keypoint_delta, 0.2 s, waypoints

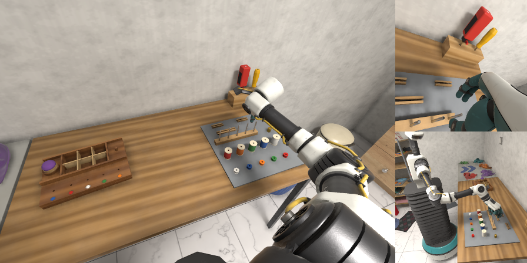R 252 533 648, 0 100 0, 23 0 97, 39, tips 15 20 124, 24 74 125, 6 74 125, -10 40 66, -21 39 60. Base. Head -37 43. Camera 1453, 1 70 71, 100 -2 0

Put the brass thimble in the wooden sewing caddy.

R553509509496500507505500495t500500500i500500500m500499500r500499500l500500500 B500500500 E501500
